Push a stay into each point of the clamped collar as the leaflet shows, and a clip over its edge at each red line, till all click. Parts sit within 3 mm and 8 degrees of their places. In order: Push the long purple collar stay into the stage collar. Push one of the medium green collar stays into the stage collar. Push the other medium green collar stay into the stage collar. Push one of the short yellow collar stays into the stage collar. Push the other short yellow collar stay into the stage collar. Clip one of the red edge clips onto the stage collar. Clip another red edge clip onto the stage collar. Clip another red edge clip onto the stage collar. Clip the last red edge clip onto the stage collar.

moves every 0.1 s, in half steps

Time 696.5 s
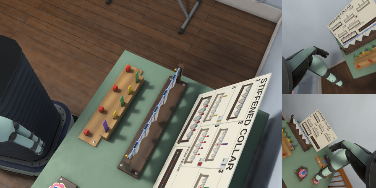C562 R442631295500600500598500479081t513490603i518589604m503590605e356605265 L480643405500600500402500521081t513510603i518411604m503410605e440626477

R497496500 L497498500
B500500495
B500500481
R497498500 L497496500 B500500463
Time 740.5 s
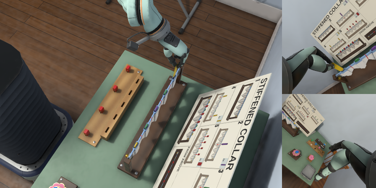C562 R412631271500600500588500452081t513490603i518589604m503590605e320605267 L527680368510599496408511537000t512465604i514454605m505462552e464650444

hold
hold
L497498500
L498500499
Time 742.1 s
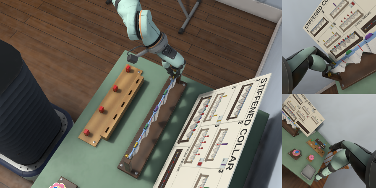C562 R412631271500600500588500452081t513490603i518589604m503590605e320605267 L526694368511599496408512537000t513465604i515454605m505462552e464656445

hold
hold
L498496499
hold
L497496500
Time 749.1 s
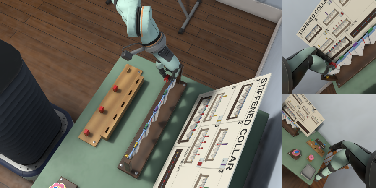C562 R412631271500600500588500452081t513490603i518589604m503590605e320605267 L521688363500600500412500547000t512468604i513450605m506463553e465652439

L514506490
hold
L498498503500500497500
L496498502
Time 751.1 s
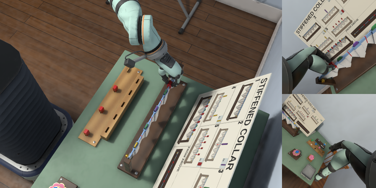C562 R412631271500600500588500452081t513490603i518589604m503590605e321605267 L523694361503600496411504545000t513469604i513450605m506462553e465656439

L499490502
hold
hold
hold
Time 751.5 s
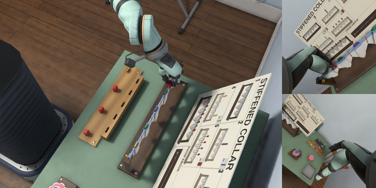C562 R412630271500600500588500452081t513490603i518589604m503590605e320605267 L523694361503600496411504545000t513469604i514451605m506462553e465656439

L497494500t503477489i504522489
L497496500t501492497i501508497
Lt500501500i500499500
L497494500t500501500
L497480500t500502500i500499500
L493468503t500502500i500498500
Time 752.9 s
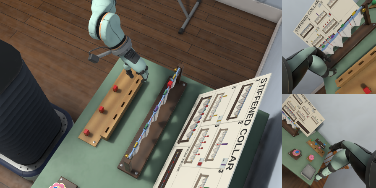C562 R412630271500600500588500452081t513490603i518589604m503590605e320605267 L498697367503600498411503546015t512480604i512441605m506463560e462655454

L417554518502502504500
L423554517502502504500m500500501
L446556514
L471554507
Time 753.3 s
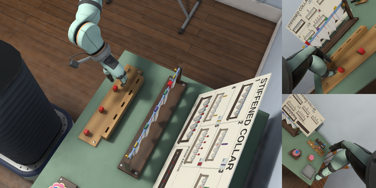C562 R412630271500600500588500452081t513490603i518589604m503590605e320605267 L481711371501600500412501547015t512480604i513441605m505463562e460660457

L488544504
L496530502
L499514502
hold
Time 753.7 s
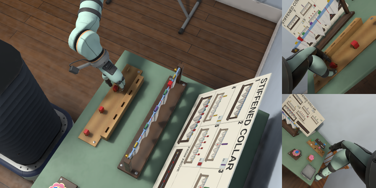C562 R412631271500600500588500452081t513490603i518589604m503590605e320605267 L479719371500600500412500547015t512480604i513441605m505463562e459665457

L497496500
hold
Lt500498500i500503500
Lt500496500i500505500
Li500505500
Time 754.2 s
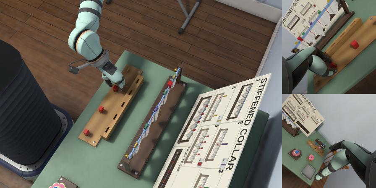C562 R412631271500600500588500452081t513490603i518589604m503590605e320605267 L479719371500600500412500547011t512478604i513444605m505463562e459665457

Lt500496500i500505500
Lt500497500i500505500
Lt500497500i500506500
Lt500497500i501506500
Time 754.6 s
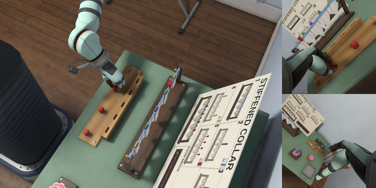C562 R412631271500600500588500452081t513490603i518589604m503590605e320605267 L479719371500600500412500547005t513474604i513450606m505463562e459665457

Lt500497500i501506500
Lt500496500i500501499
Lt500495499i501508497
Lt502484494i504520491m500500498
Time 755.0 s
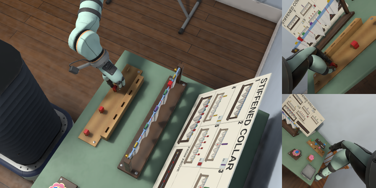C562 R412631271500600500588500452081t513490603i518589604m503590605e320605267 L479719371500600500412500547003t512473605i513451606m505463562e459665457

Lt503474487i506529484m500500497
L497494500t504471485i507531482
L497478500m500500497
L500460500
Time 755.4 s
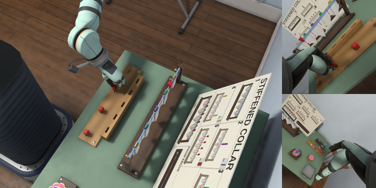C562 R412631271500600500588500452081t513490603i518589604m503590605e320605267 L479716371500600500412500547001t513471604i513452605m505463558e459664457

L511442495m500500497
L525432486
L547436472
L563442459m500500498
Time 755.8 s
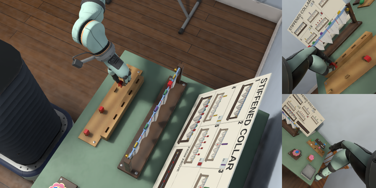C562 R412630271500600500588500452081t513490603i518589604m503590605e320605267 L487703366500600500412500547001t513471604i513453605m505463556e461657454

L571446454498500499500
L571446454
L570444456500498497500m500500498
L570448456
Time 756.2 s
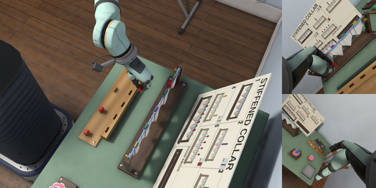C562 R412631271500600500588500452081t513490603i518589604m503590605e320605267 L501693357500600500412500547001t513471604i513453605m505463555e465654442

L566464458
L560482464498500496500
L547498472
L531506483
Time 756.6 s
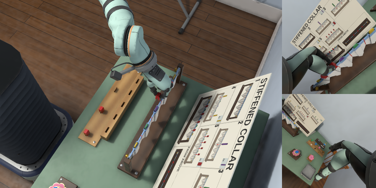C562 R412631271500600500588500452081t513490603i518589604m503590605e320605267 L515689348501600499412501547001t513471604i513453605m505463553e465653429

L515504493
L503502500
hold
hold
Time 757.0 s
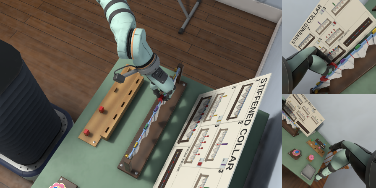C562 R412630271500600500588500452081t513490603i518589604m503590605e320605267 L516690347501600499412502547001t513471604i513453605m505463553e465654427

L499500504498500499500
L499504504496500499500
L498508503
L498510503498500499500
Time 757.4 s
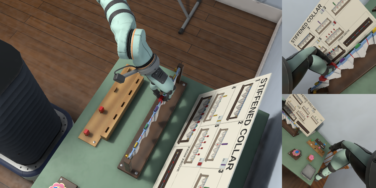C562 R412631271500600500588500452081t513490603i518589604m503590605e320605267 L516691347502600497412503547001t513471604i513453605m505463553e465655428

L499514502
L499516502
L497518500e498504496
L499520502
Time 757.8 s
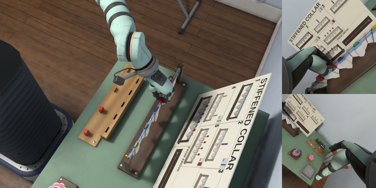C562 R412630271500600500588500452081t513490603i518589604m503590605e320605267 L516694347503600497412504547000t513471603i513453605m505463553e465656429

L500520503
L500518503
L500512503
L500504503
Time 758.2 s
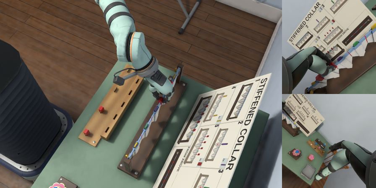C562 R411631271500600500588500452081t513490603i518589604m503590605e320604267 L516694347503600497412504547000t512471603i513453605m505463553e465656428

L500496503
L499490502
L499488502
hold
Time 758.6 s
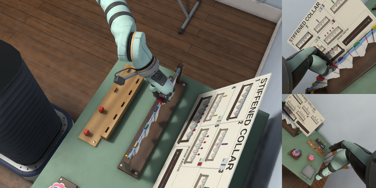C562 R412631271500600500588500452081t513490603i518589604m503590605e320605267 L516694347502600497412503547001t513472604i514453605m505463553e465655429

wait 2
L498494503t503477491i505523489
L498496503t501492498i502508497
Lt500501500i500499500
L499494502t500501500
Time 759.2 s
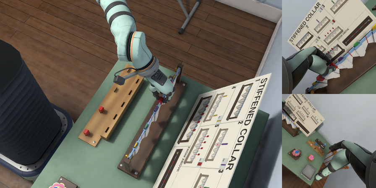C562 R412630271500600500588500452081t513490603i518589604m503590605e320605267 L516694347502600497412504547002t513472604i514452606m505463553e465655429

L499480502t500502499i499499499
L493466503t500502499i499498499
L474470506t500505500i499493500m500500501
L453484508t500506501i499491501m500501504
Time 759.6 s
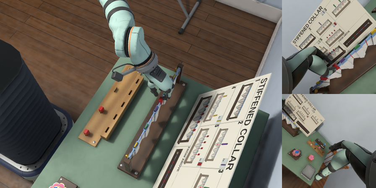C562 R412631271500600500588500452081t513490603i518589604m503590605e320605267 L514689348502600497412504547007t513475603i513449605m505463553e465653430

L429504511502500501500
L410522510i500496500m500502504
L405536510503500502500m500500505
L407546508
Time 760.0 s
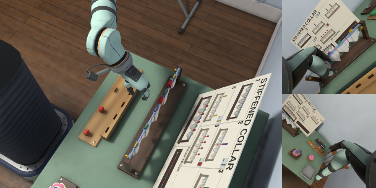C562 R412631271500600500588500452081t513490603i518589604m503590605e320605267 L497693350503600498412503547014t512480604i513442605m505464559e465654436

L408552506502502504500m500499503
L408552506502502504500
L411552506m500500501
L418552506m500500501
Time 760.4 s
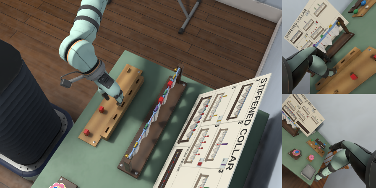C562 R412631271500600500588500452081t513490603i518589604m503590605e320605267 L479703351502600499412502547015t512480604i513442605m505464561e464660438

L442554506
L466556503e496528492
L484544501502500501500e497522493
L496530502
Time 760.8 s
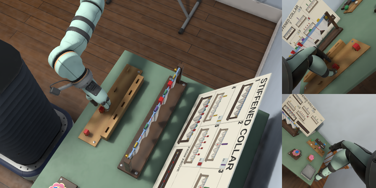C562 R412631271500600500588500452081t513490603i518589604m503590605e320605267 L469715352501600499412501547015t512480604i513442605m505464562e463666436

L499514502
hold
L498498503
hold
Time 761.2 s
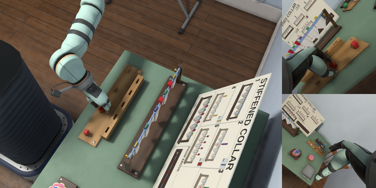C562 R412631271500600500588500452081t513490603i518589604m503590605e320605267 L468719352501600500412501547015t512480604i513442605m505464562e463667436

hold
hold
hold
L500498503
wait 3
Lt500495500i500505500
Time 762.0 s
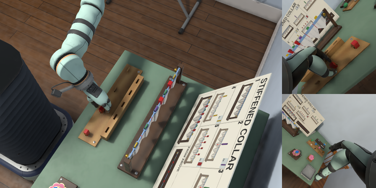C562 R412631271500600500588500452081t513490603i518589604m503590605e320605267 L469719352501600500412501547015t512480604i513442605m505464562e463667437

hold
Lt500495500i500505500
Lt500496500i500505500
Lt500496500i500505500
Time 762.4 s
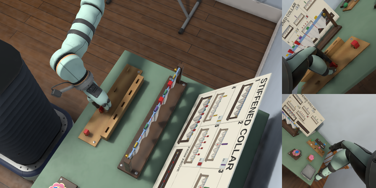C562 R412631271500600500588500452081t513490603i518589604m503590605e320605267 L469719352501600500412501547007t513475604i513447606m505464562e463667437

Lt500496500i501506500
Lt500496500i501506500
Lt500496499i501506498
Lt502484494i503517493m500500498
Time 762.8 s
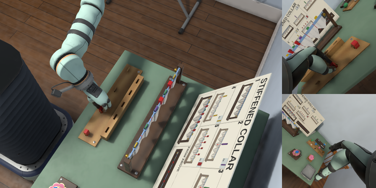C562 R412631271500600500588500452081t513490603i518589604m503590605e320605267 L469719352501600500412501547003t513473605i513451606m505464562e463667437

Lt503473487i505526485m500500497
L499488502t504470485i506529483
L499470502t504470485i506530483m500500497
L506450499m500500497
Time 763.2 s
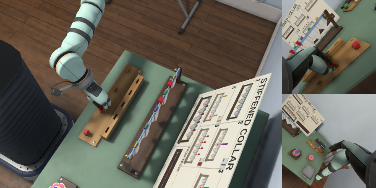C562 R412631271500600500588500452081t513490603i518589604m503590605e320605267 L469716352501600500412501547000t513471604i514452605m505464559e463666437

L517434493i506529483
L538432485m500500497
L560440476
L575444470
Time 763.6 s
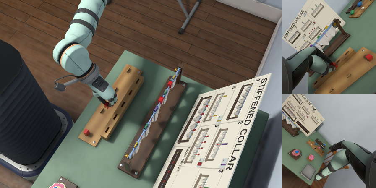C562 R412631271500600500588500452081t513490603i518589604m503590605e320605267 L475704349501600500412501547000t513471604i513452605m506463556e465658434

L577444466m500500498
L576446468
L578446469498498496500
L575456470m500499499
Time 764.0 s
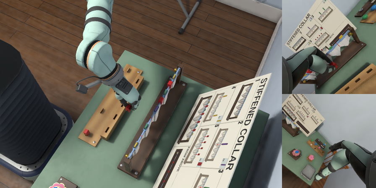C562 R412631271500600500588500452081t513490603i518589604m503590605e320605267 L495691340500600500412500547000t513470604i514452605m506463554e465653426

L570472473
L558490477
L543504484
L526506491
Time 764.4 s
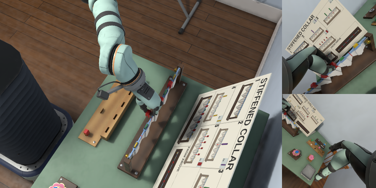C562 R412631271500600500588500452081t513490603i518589604m503590605e320605267 L508689335501600500412501547001t513470604i514452605m506462553e464653417

hold
hold
L498498503
hold
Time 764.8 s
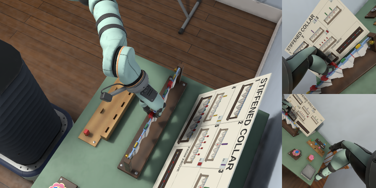C562 R412631271500600500588500452081t513490603i518589604m503590605e320605267 L509689334501600499412502547001t513470604i514452605m506462553e464653416

L499500502498500499500
L499504502494498498500
L499508504493496500500
L499510504
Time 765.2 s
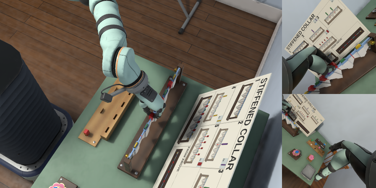C562 R412631271500600500588500452081t513490603i518589604m503590605e320605267 L509691334502600496411504545001t513470604i514452605m506462553e464655418

L498512503
L498514503
L499518502
L499518502
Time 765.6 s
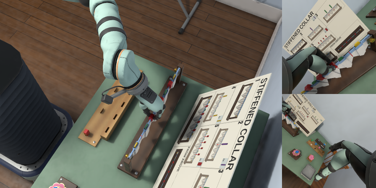C562 R412631271500600500588500452081t513490603i518589604m503590605e320605267 L509694334502600496411504545001t513471604i514452605m506462553e464656418

L499520502
L499520502
L500516503
L500510503
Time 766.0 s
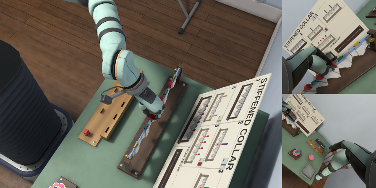C562 R411630271500600500588500452081t513490603i518589604m503590605e321605267 L509694334503600495411504545000t512470604i514452605m506462553e464657418

L500502503
L500494503
L500490503
hold
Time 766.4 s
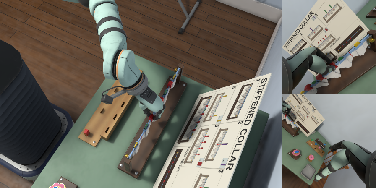C562 R412631271500600500588500452081t513490603i518589604m503590605e320605267 L509694334502600496411503545001t512471604i514452605m506462553e464656418

hold
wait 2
L499494502t502484494i503516493
L499496502t501500500i500501500
L499498502t500501500i499499500
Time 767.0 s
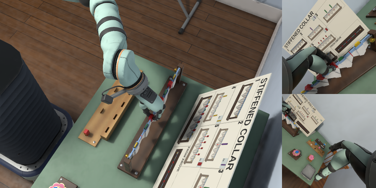C562 R412630271500600500588500452081t513490603i518589604m503590605e320605267 L509694334502600496411504545003t513472604i515451606m506462553e464656418

L499494502t499501500i498498500
L499480502t500501499i499498499
L493466503t500502499i500498499
L473468503t500507500i499492500m500500502e502480504
